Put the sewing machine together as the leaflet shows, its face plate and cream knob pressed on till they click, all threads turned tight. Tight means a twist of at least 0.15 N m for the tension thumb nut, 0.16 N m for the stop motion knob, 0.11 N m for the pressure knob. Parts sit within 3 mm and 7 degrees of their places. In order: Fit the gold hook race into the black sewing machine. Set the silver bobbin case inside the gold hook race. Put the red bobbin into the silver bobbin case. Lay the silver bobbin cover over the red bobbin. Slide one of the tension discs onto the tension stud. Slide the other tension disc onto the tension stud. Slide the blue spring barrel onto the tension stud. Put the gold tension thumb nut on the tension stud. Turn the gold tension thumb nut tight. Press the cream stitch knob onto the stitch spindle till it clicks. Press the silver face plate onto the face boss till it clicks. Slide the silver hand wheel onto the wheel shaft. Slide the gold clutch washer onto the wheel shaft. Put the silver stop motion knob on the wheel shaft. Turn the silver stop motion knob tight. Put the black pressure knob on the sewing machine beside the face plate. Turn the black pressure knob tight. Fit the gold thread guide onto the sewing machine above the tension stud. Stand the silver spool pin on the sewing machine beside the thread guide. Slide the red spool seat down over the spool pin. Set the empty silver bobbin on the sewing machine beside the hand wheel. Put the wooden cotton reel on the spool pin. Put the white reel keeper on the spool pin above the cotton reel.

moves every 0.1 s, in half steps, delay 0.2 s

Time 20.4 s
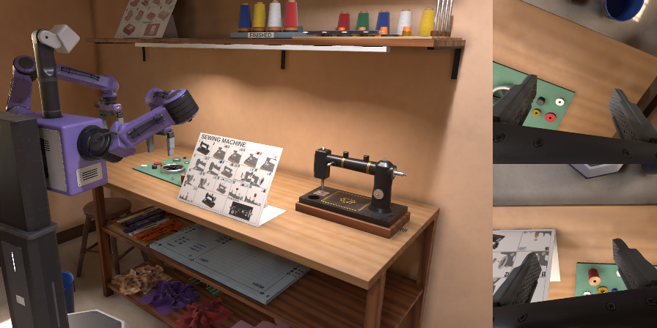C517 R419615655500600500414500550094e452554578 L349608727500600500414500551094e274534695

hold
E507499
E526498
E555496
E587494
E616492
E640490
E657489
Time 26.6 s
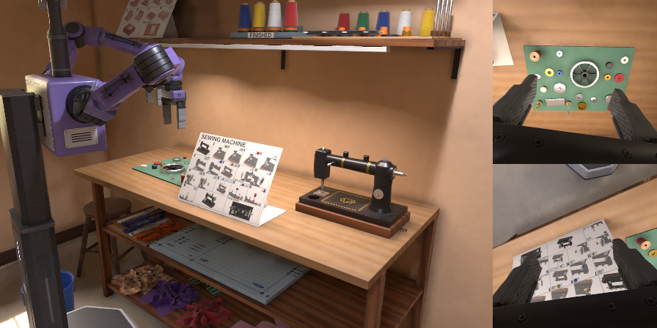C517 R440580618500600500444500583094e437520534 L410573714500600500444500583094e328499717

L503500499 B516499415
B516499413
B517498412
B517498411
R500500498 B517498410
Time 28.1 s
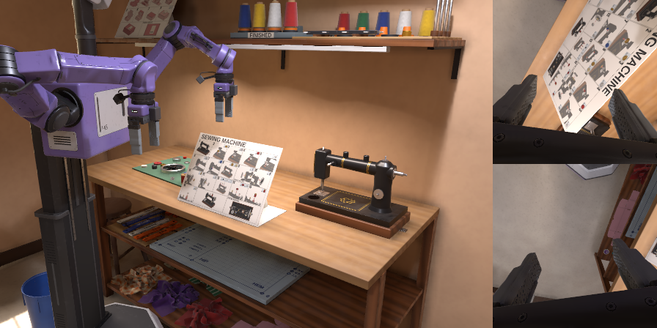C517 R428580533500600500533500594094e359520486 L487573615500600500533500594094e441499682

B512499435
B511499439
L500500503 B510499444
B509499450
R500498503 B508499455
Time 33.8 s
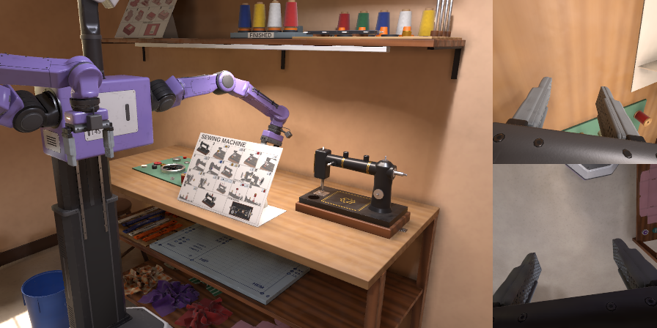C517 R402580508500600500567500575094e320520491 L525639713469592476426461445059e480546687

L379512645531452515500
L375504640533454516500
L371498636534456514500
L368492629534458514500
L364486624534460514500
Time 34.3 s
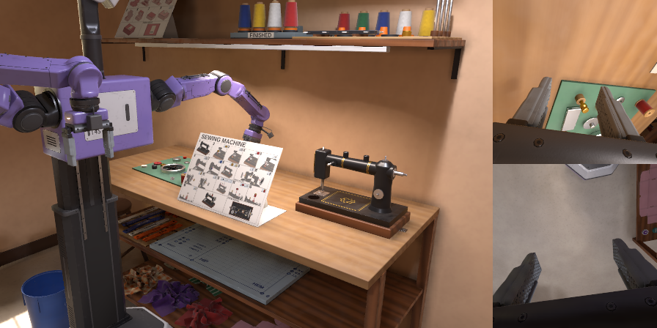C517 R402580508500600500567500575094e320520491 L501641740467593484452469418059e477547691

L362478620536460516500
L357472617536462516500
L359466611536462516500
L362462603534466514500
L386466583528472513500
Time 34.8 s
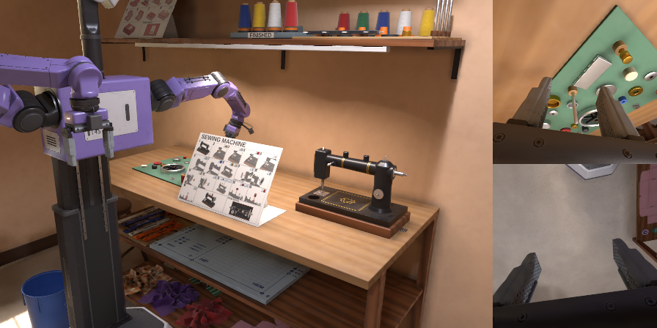C517 R402580508500600500567500575094e320520491 L475638764460592496479486403059e474550694

L412472560522480511500
L447484536514488508500
L474490519508494503500
hold
hold
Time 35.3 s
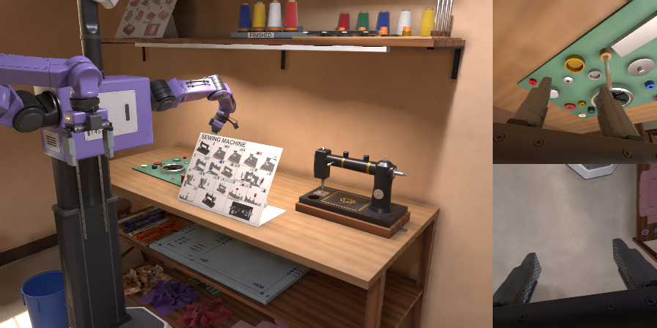C517 R402580508500600500567500575094e320520491 L458633776455589502494499400059e471553697

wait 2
L491512499
L481526499500498500500
L465550497500496500500
L451568499502494501500
L442582498502492501500
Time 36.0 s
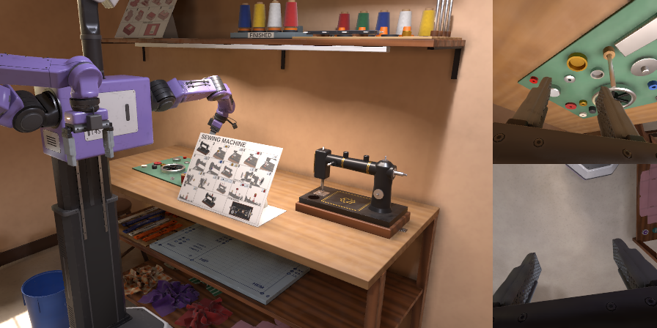C517 R402580508500600500567500575094e320520491 L457634776455589502494500400059e470554698

L440588499500492500500
L444582499500494500500
L452572498
L464554499
L477538498
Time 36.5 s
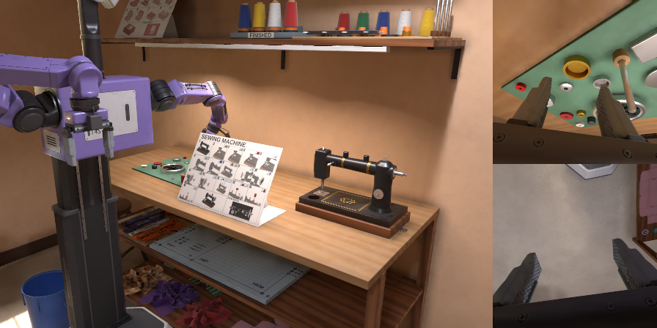C517 R402580508500600500567500575094e320520491 L446650776454589500499500400059e464562702

hold
L494510501
hold
hold
hold
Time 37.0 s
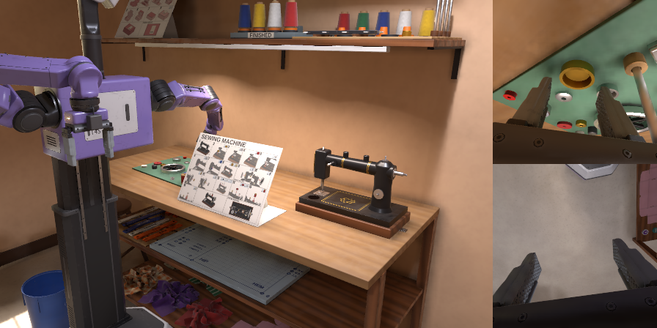C517 R402580508500600500567500575094e320520491 L442656776454589500499500400059e462565703

L500504500
L501510498
L503514500
L503516500500498500500
hold
hold
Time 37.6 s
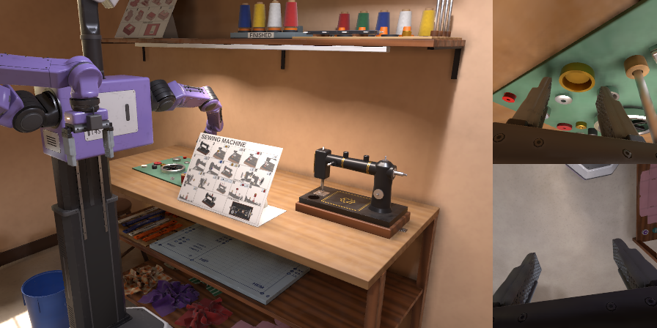C517 R402580508500600500567500575094e320520491 L442658776454589500499500400059e461566703

hold
L500502500500500500460
L500500500500500500460
L500500500500500500460
L500500500500500500490
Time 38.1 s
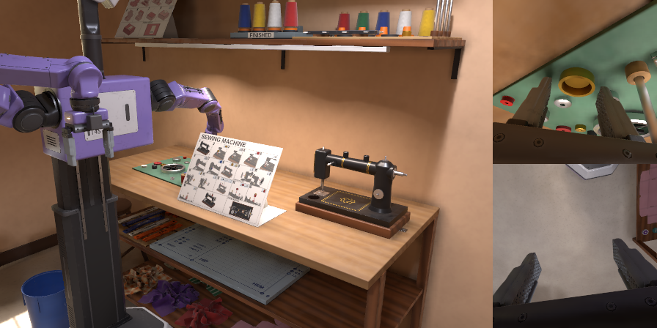C517 R402580508500600500567500575094e320520491 L442659776454589500500500400043e460567704

L500500500500500500490
L500500500500500500490
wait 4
L500494500
L498484499
L498462499
L494440498
L480412498501502498500
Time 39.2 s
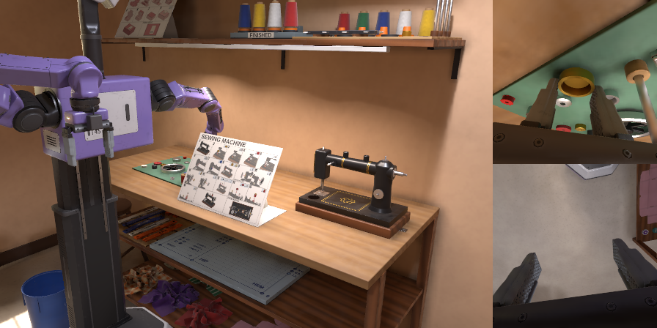C517 R402580508500600500567500575094e320520491 L442657776454589500500500400043e462566703

L459392495502502497500
L429376493505504496500
L403370492506506495500
L377378490506506495500
L358398489507508493500
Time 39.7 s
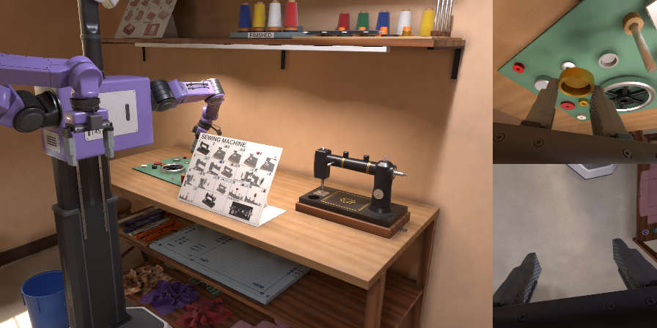C517 R402580508500600500567500575094e320520491 L434637775457590503498502400043e471554698

L343434489507508493500
L338468490509510491500
L351498489506516492500
L373514488504526491500
L416508487500544490500
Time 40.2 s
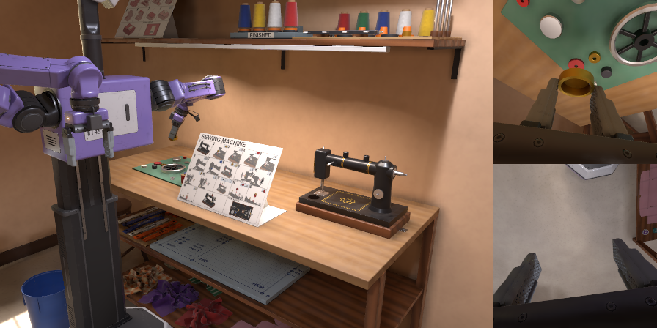C517 R402580508500600500567500575094e320520491 L402625773463592510491507401042e469554699

L454494485496558492500
L488478482493570493500
L505470479493576493500
L515466476495580494500
L519464474496582495500
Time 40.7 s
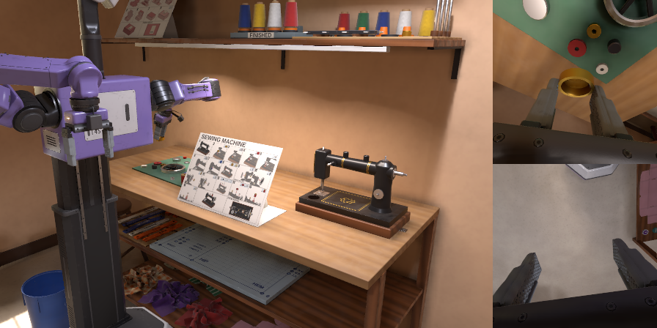C517 R402580508500600500567500575094e320520491 L395624770473594519457506410042e467555701

L522466469500582497500
L523466465501582498500
L526468460503582500500
L529468457504582501500e517476480
L531470453508582503500
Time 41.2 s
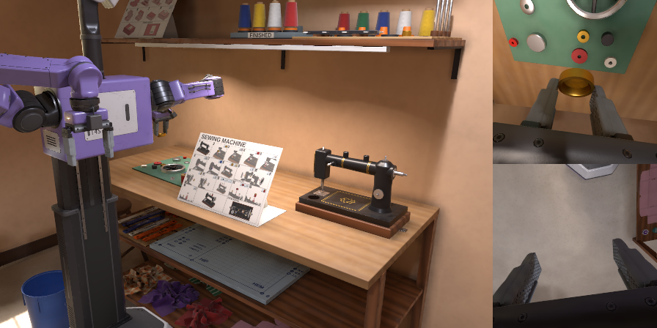C517 R402580508500600500567500575094e320520491 L399617764489595529417507445042e471552697

L532472449509582504500
L534472446513580507500
L538474441515580506500
L539476439517578507500
L537478438519574508500
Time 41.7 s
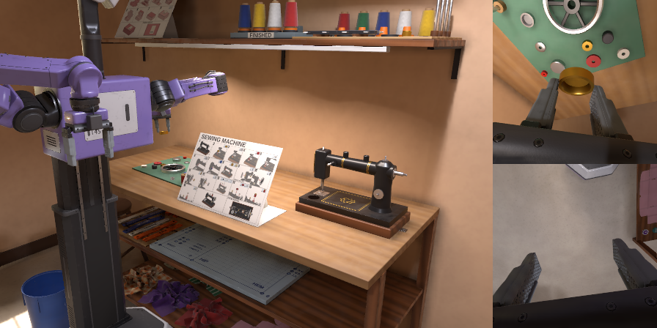C517 R402580508500600500567500575094e320520491 L405612754504593537400506497042e475547693

L533482447517562507500
L525486459513546507500
L515492476508528503500
hold
hold
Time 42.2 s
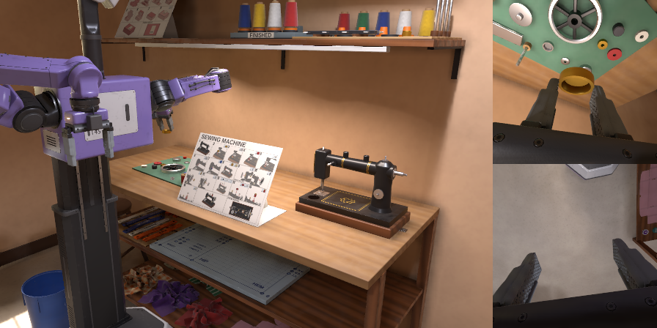C517 R402580508500600500567500575094e320520491 L411608744516589543407500536042e478544689

hold
hold
hold
B505500500
B514500501
B525500502
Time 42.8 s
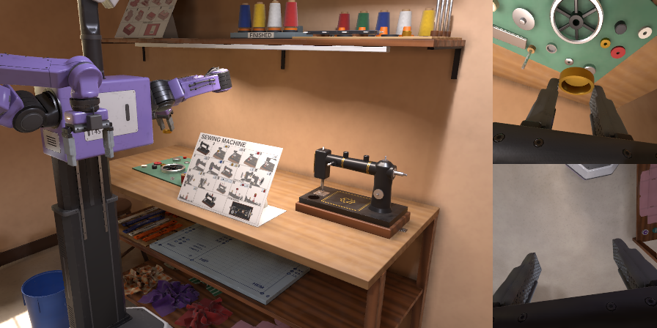C517 R402580508500600500567500575094e320520490 L411608744517589543407500538042e479544688

B535500502
B544500503
B552500503
B559500504
B564500504
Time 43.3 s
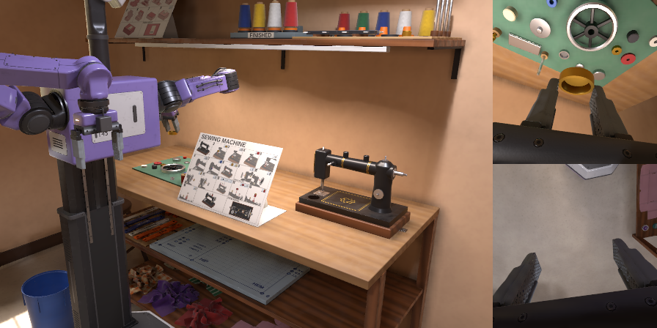C517 R414580497500600500566500575094e335520478 L423609733517589543407500537042e492544677

B568501505
B571501504
B572500503
B571500501
B569500503
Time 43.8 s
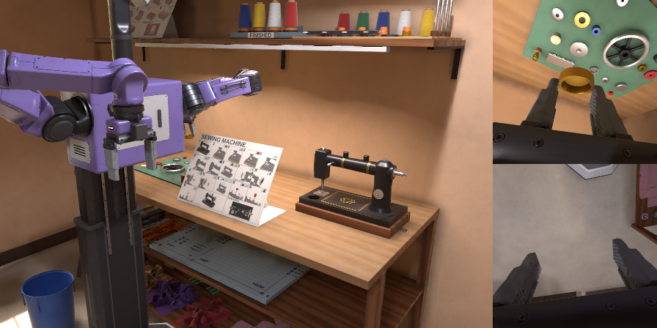C517 R442580475500600500565500576094e363520454 L447608711516589543407500536042e517544655

B565500504
B560500504
B553500504
B545500503
B535500502
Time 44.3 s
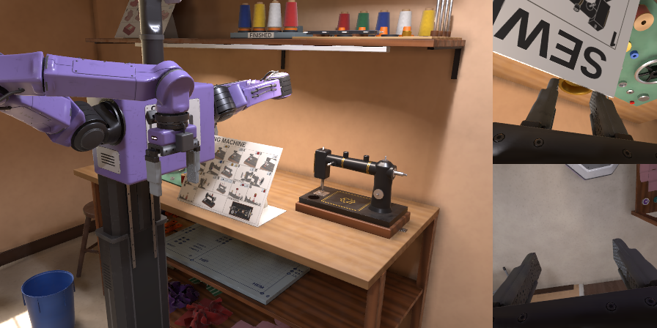C517 R471580452500600500564500577094e389520432 L473608688516589543406500535042e541544635

B526500502
B516500501
B507500500
B507500499
B515500499
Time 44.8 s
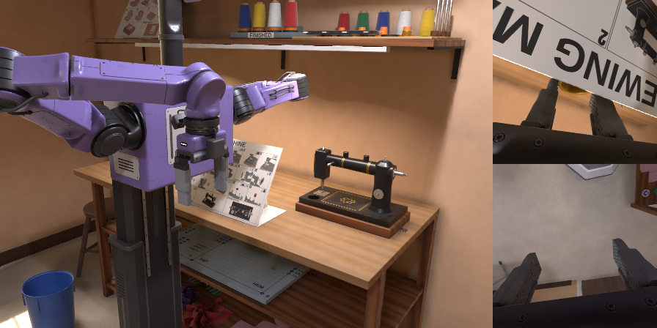C517 R481580444500600500564500577094e399520424 L482608680515589543406500534042e550544628

B527500499
B537500499
B546500499
B553500499
B560500499
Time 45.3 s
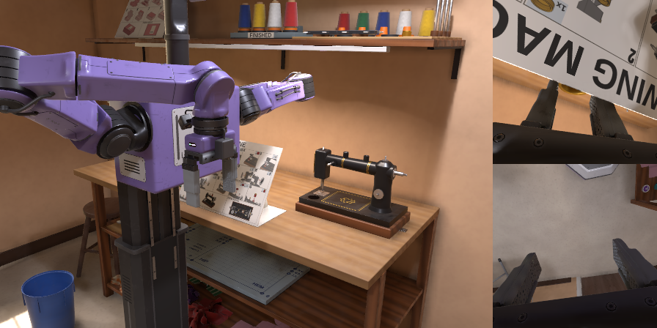C517 R491580435500600500564500577094e410520415 L493608671516589543406500535042e562544618

B565500499
B569500499
L504498495 B571500498
B572500498
B571500498
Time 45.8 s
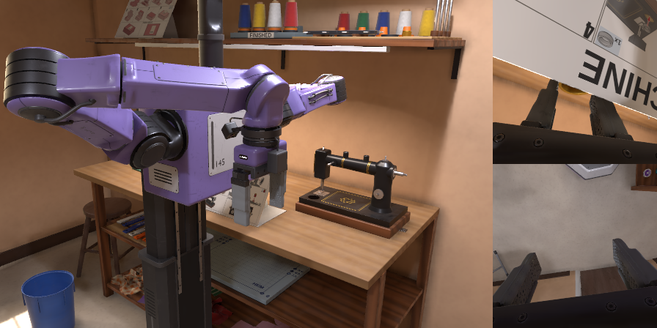C517 R514580416500600500564500577094e435520393 L516609652516589543406500535042e588544596

B569500499
B564500499
B558500499
B551500499
B543500499
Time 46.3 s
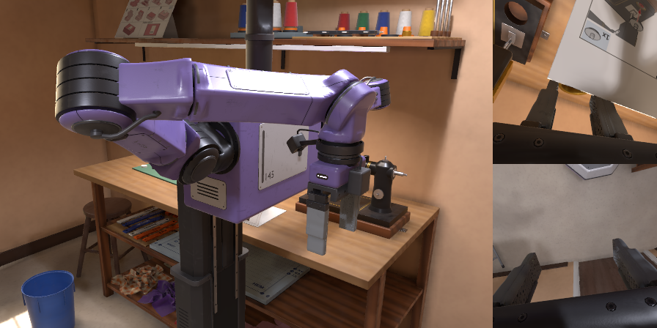C517 R541580392500600500565500576094e461520371 L544608628516589543406500535042e614544573

B534500499
B524500499
B514500500
hold
hold
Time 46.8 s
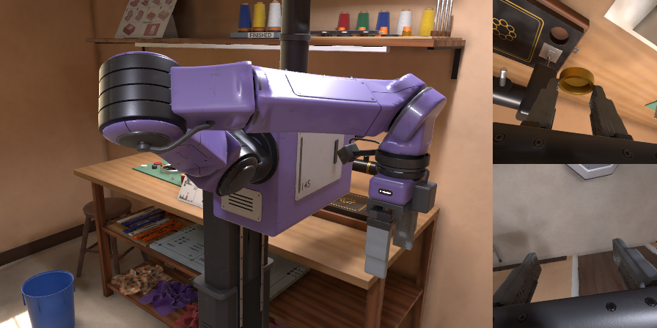C517 R555580380500600500565500576094e473520361 L559608616516589543407499536042e627544562

hold
hold
hold
hold
hold
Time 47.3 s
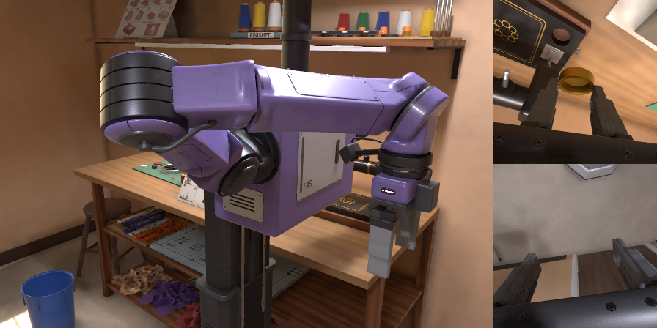C517 R554580380500600500565500576094e473520361 L559609616516589543407500535042e627544562

hold
L502516504
L506534505
L514568511
L521596516
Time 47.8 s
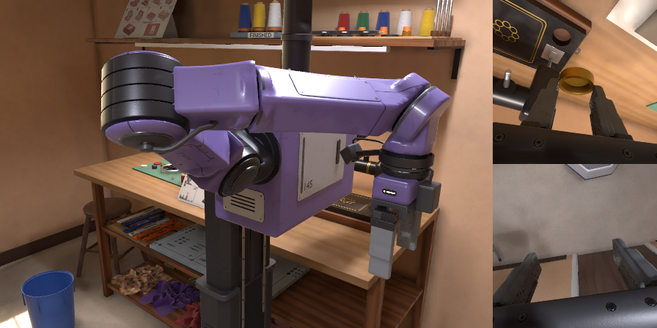C517 R555580380500600500565500576094e473520361 L559610616516589543406500535042e627545563

L527618520
L532624521500498500500
L539614524
L546598525
L549578522
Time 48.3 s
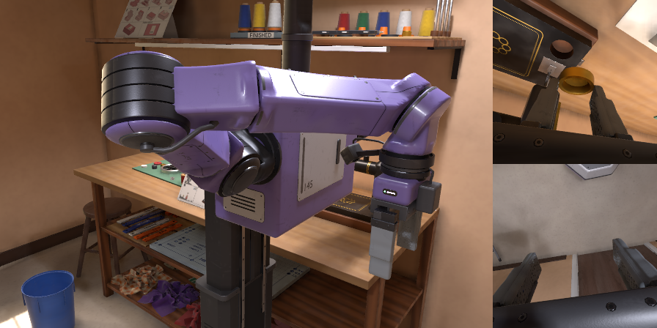C517 R555580380500600500565500576094e473520361 L563629620516589543406500535042e625547565

L544562518498500499500
L530544513
L518530506
L508516503
hold
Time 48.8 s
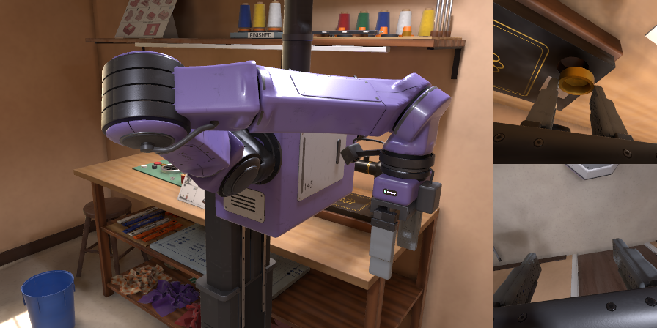C517 R555580380500600500565500576094e473520361 L572643624516589542406501535042e624549566

hold
hold
L500500500
L502502501
L502506501503500500500
L502508501
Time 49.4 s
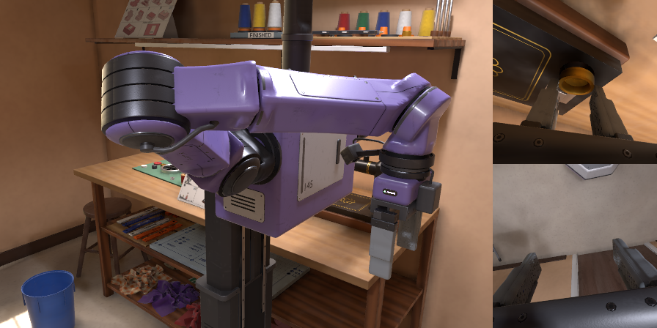C517 R555580380500600500565500576094e473520361 L572645624517589542406501535042e624549566

L500508500
L500508500
L500508500
L500508500
L500510500
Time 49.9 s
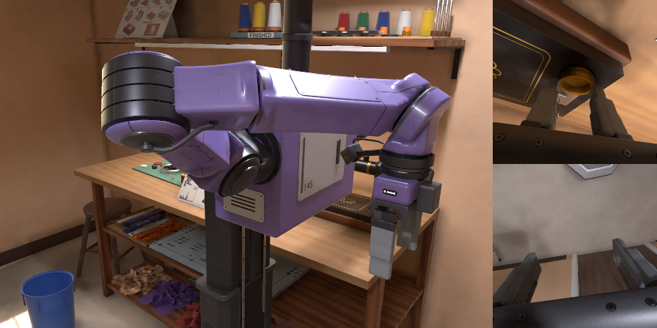C517 R555580380500600500565500576094e473520361 L572646624517588543406501535042e624550567

L500510500
L500512503
hold
L502502501
hold
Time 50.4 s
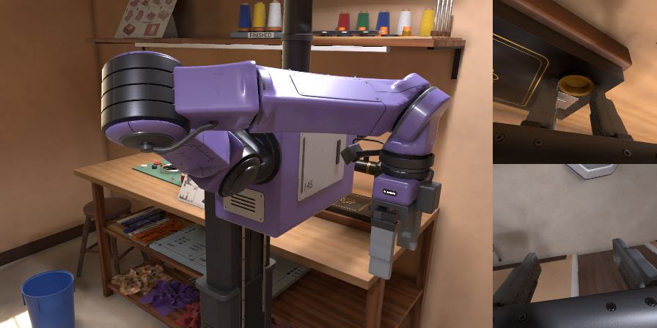C517 R555580380500600500565500576094e473520361 L572648624517589543406501535042e623551567

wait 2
L502502501
hold
L500504503
hold
L500502500
L500504500
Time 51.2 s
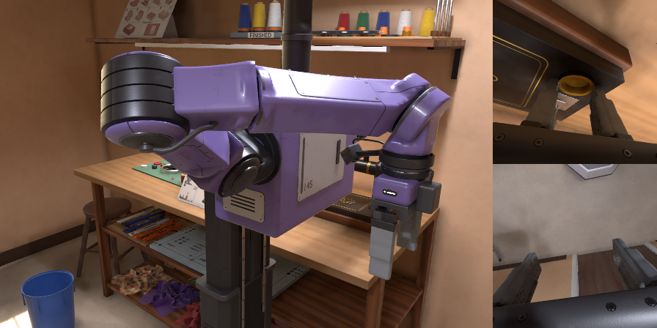C517 R555580380500600500565500576094e473520361 L572648624517589543406501535042e623551567

hold
L502504501
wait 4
L502506501
hold
hold
hold
L503506500
L500506500
L499506502
L500506503
hold
L502506504
hold
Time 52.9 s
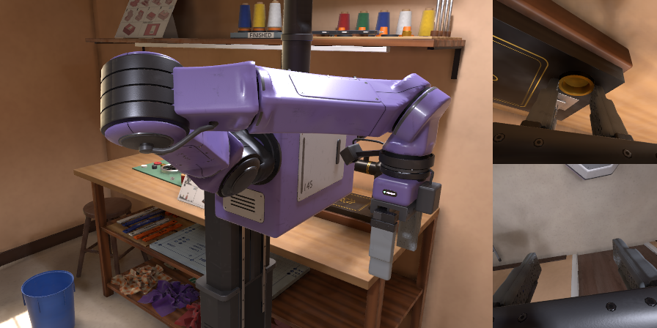C517 R555580380500600500565500576094e473520361 L572648624517588543406501535042e623551568

L503506502
hold
L506506502
L504506501
L503508500
hold
L502506497
L501506498
hold
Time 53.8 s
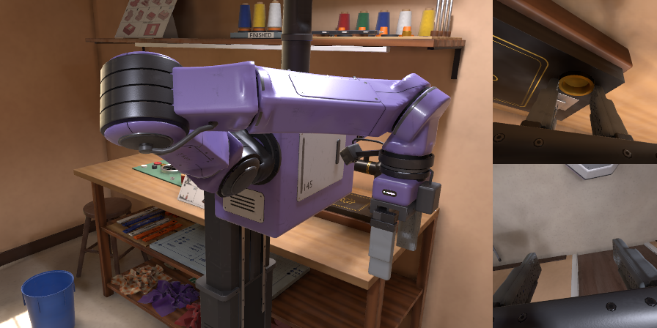C517 R554580380500600500565500576094e473520361 L572648624517588544406501535042e623551568

L498508499
L497506500
L496506499
L496506502
L495506504
L496506505
L496506505
L498506506
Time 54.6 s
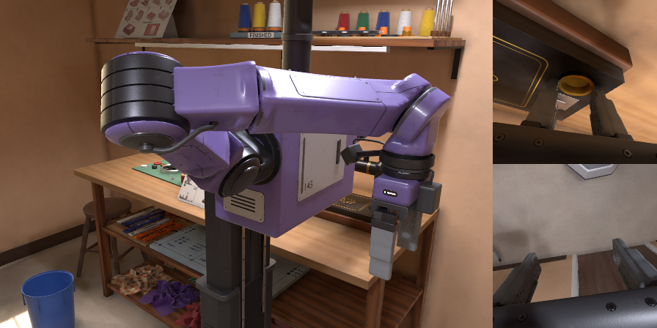C517 R555580380500600500565500576094e473520361 L572648624517588543406501535042e623551568

L497506508
L498506509
L500506510
L501506508
L503506510
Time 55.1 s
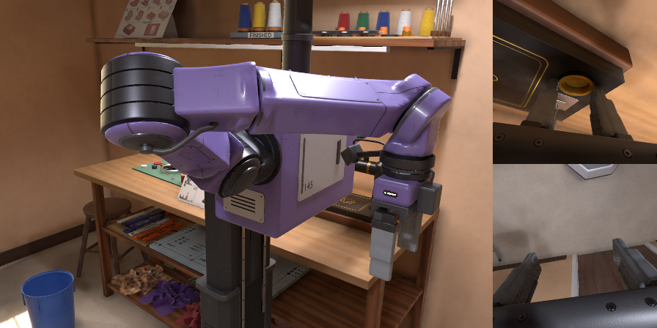C517 R555580379500600500565500576094e473520361 L572648624517589543406501535042e623551568

hold
L504506508
L506506509
L507506508
L506506505
hold
L508508503
hold
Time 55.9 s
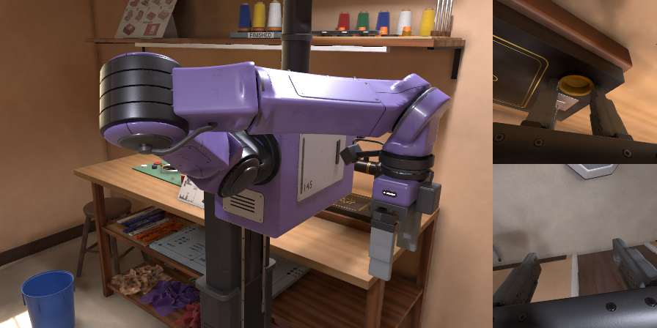C517 R554580380500600500565500576094e473520361 L572648624517589543406501535042e623551567

L507506500
L507506498
hold
L504508498
L501508498
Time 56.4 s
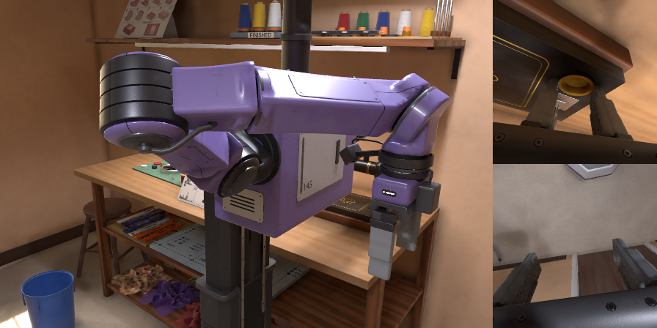C517 R554580380500600500565500576094e473520361 L572648624517588544406501535042e623551567

L498508499
L497506498
L496506499
L494506498
L493506500
